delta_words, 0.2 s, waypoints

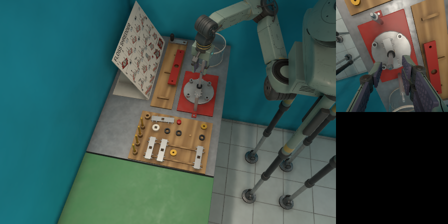R 146 1008 874, 0 100 -1, -86 0 51, 36. Base. Camera 2009, 0 84 54, 100 0 0

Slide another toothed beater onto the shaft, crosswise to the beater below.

R left 44 down 34 near 39 cw 17 open 3 B500501500
